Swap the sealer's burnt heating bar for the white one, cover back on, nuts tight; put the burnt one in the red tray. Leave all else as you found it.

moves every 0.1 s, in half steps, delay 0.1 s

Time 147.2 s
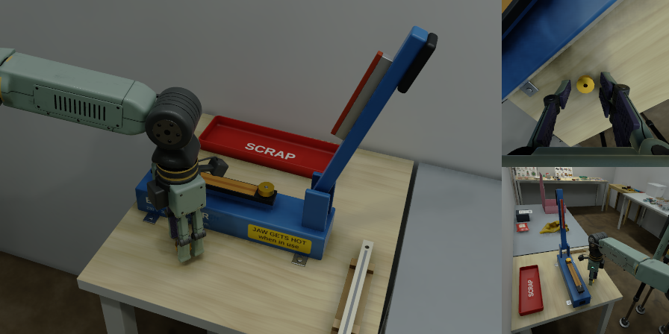C539 R481679412500600500549500413045e391607419

R508450503500536500500
R523436509500536500500
R538426515500536500500
R557432523500536500500
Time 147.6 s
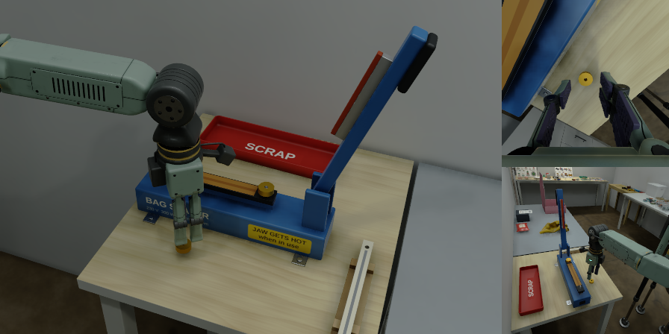C539 R484667414500600500524500403045e395602419

R573446529500536500500
R582462533500536500500
R586472534500536500500
R585482533500536500500
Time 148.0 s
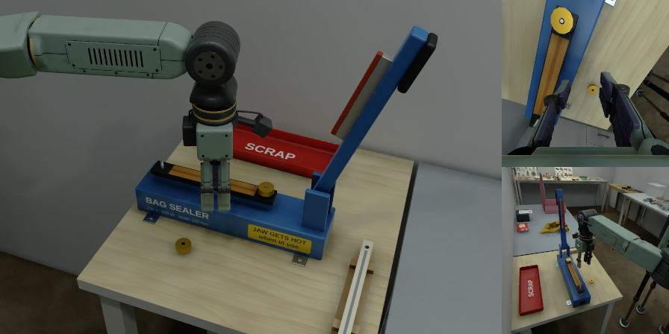C539 R500656420500600499497499400045e412600420

R580490532503536500500
R560504525503536500500
R540516516501536498495
R520526509501538498500
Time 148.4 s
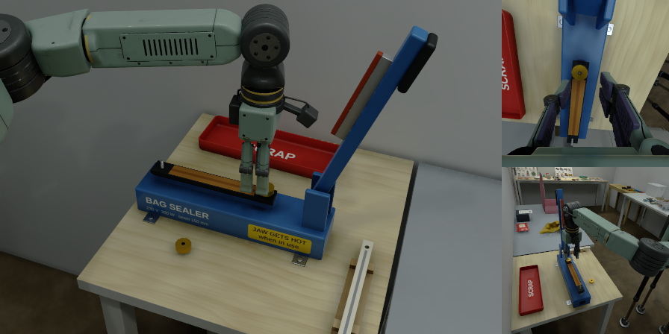C539 R514655426500600499471499404045e426603420

R508528503501536498500
R500524500501532498500
R498516499500526500500
R499510502500518500500
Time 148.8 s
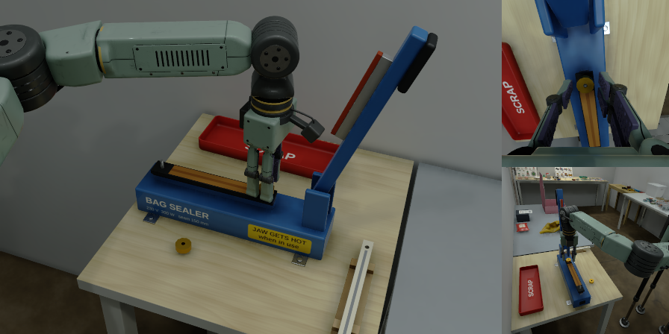C539 R516660426500600500448500414040e426606420

R500506500500510500500
R500504500
hold
hold
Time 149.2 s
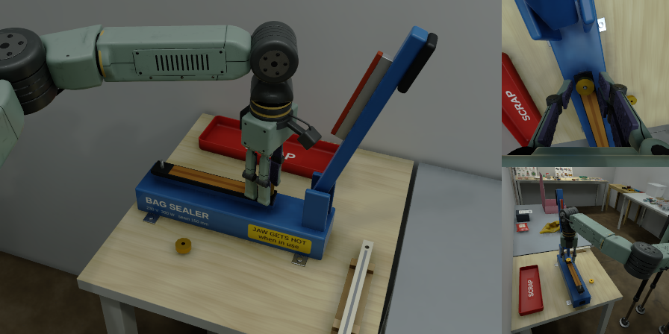C539 R516661426500600500443500418040e426606420

hold
R500500500500502500479
R500500500503502500500
hold
R500500500500500500500
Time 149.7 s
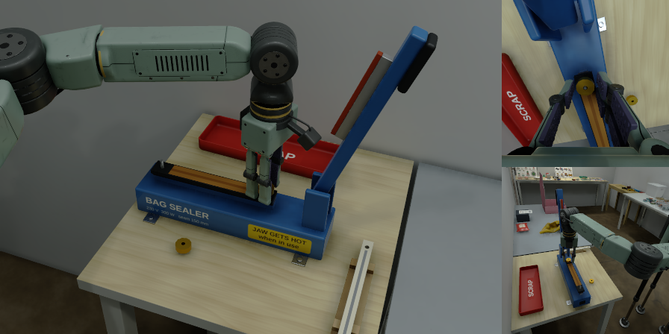C539 R516661426500600501442501418027e426606420

hold
hold
hold
R500500500500500500490
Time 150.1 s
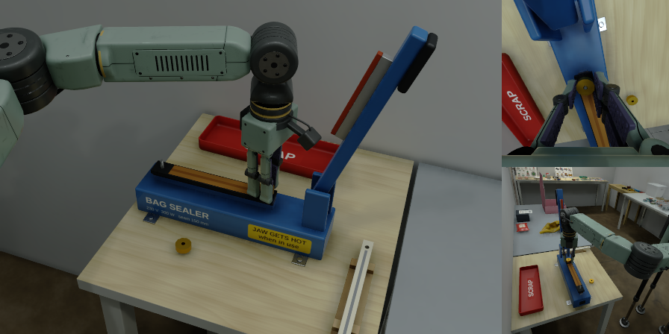C539 R516661426500600500442500418026e426606420

hold
hold
R500500500500458500500e500502500
R500500500500416500500
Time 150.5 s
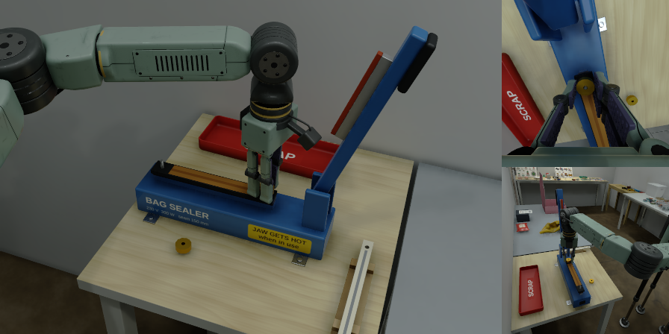C539 R516661426500600500451500413026e426606420

R500500500500394500500
R500500500500394500500
R500500500500396500500
R500500500500394500500
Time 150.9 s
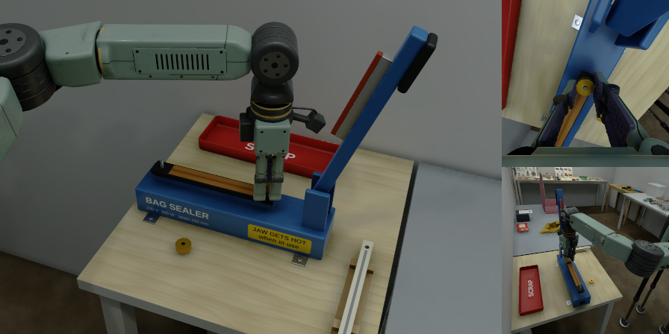C539 R516661426500600501524501403026e426604420

R500500500500392500500
R500500500500392500500
R500500500500392500500
R500500500500392500500
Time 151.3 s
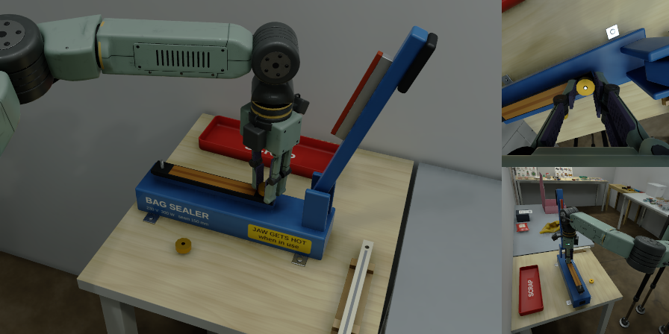C539 R516661426499600500585501447026e426600419

R500500500500392500500
R500500500500394500500
R499500502500394500500
R499500502500392500500
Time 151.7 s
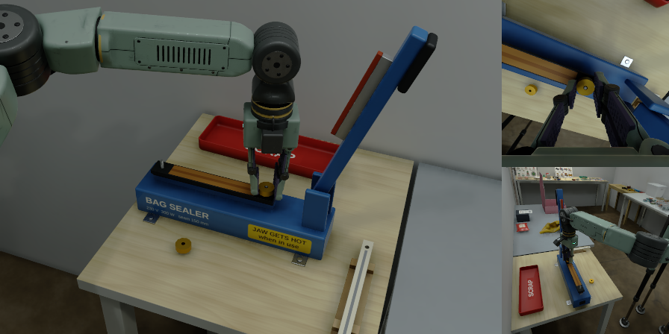C539 R516661426499600500598501522026e427596418

R499500502500394500500
R500500500500394500500
R500500500500392500500e499484494
R499500502500402500500
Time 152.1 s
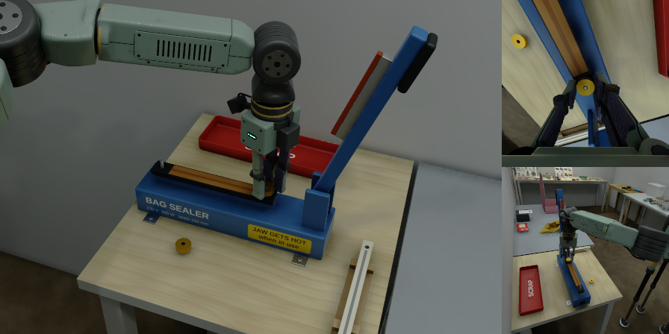C539 R516661426500600499554501584026e427592416

R499500502500436500500
R499500502500474500510
hold
R500500500500498500500
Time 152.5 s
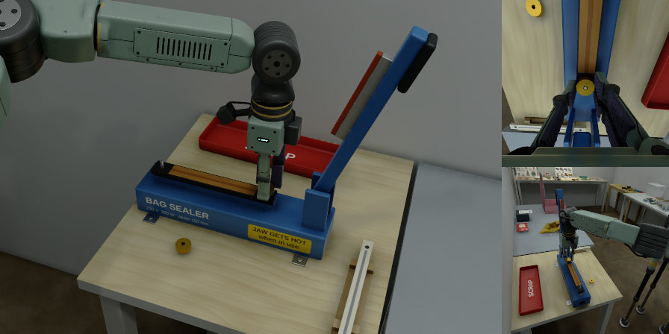C539 R516661426500600499528501596031e427590416

hold
hold
hold
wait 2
R500500500500546500500
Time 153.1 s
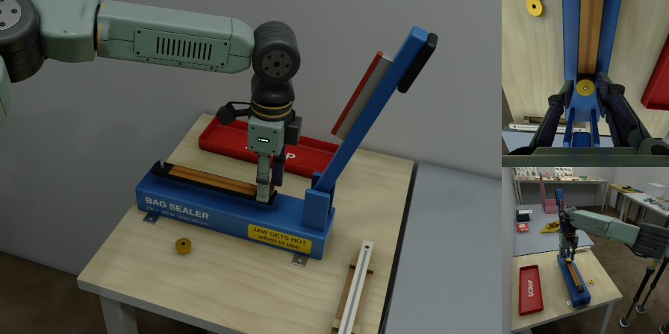C539 R516661426500600499528501596036e427590416

R500500500500592500500
R499500502500612500500
R500500500500612500500
R500500500500612500500
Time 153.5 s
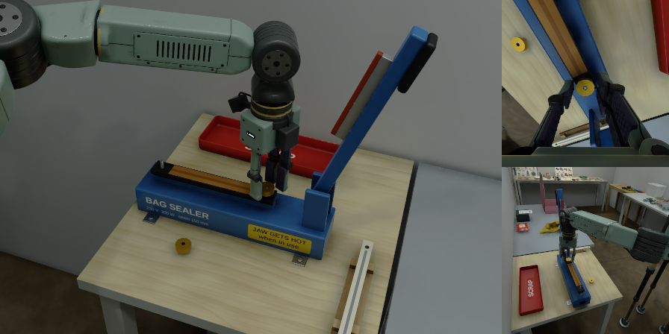C539 R516661426499600500584501554036e427594417

R500500500500616500500
R500500500500616500500
R500500500501614498500
R500500500500614500500
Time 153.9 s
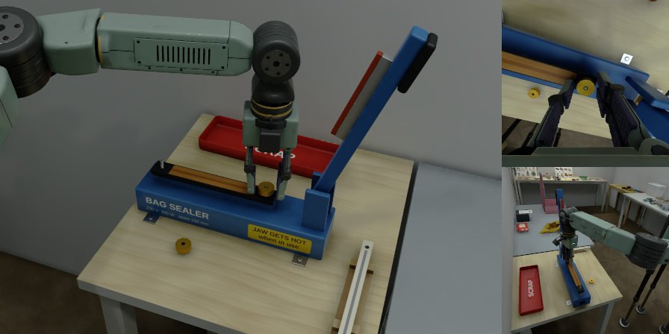C539 R516661426500600500597500475036e426599419

R500500500500614500500
R501500498500616500500
R500500500500614500500
R500502500500614500500
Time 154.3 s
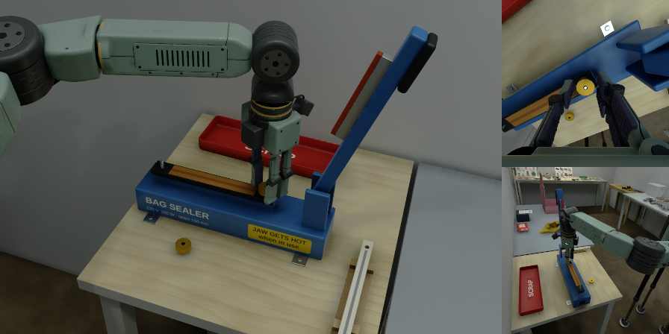C539 R516661426500600500546500411036e426603420

R500500500500612500500
R500500500501616498500
R500500500500616500500
R500500500500614500500
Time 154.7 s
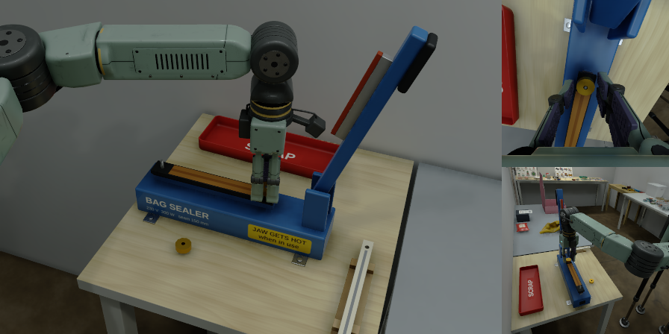C539 R516661426500600500466500406036e426606420

R500500500500612500500
R500502500500612500500
R500500500500614500500
R500500500500612500500
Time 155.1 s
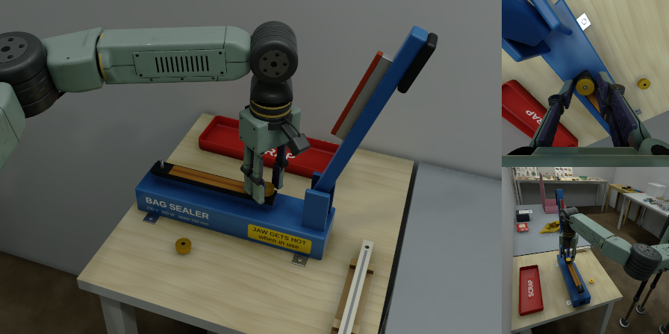C539 R516661426500600500409500460036e426608421

R500500500500616500500
R500500500500614500500
R500500500500614500500
R500500500500616500500
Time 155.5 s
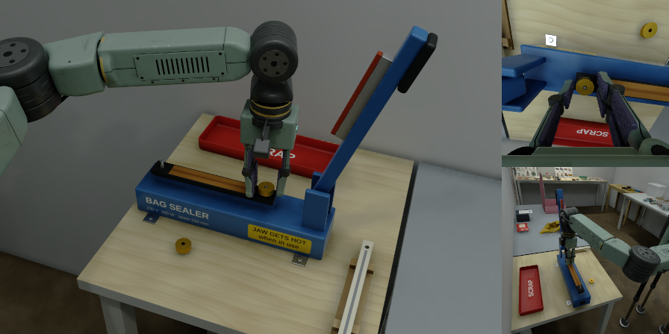C539 R516661426500600499409500541036e426610421

R500500500500612500500
R500500500500614500500
R500500500500608500483
R500500500500568500500
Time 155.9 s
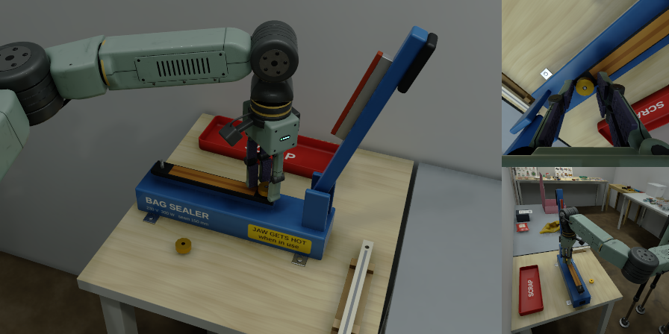C539 R516661426500600499466501594034e427612421

R500500500501528498500
hold
R500500500500500500500
hold
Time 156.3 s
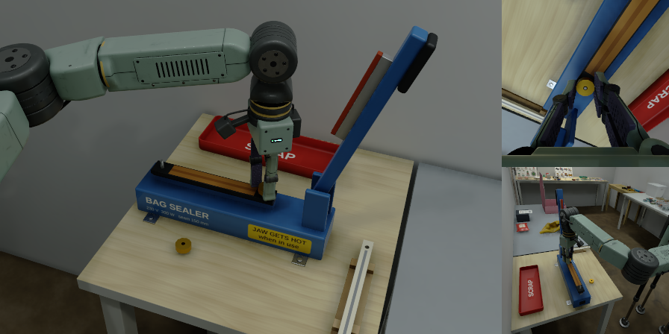C539 R516661426500600499478501598026e427612421

hold
R500500500500454500490e500502500
R500500500500408500500
R500500500500386500500
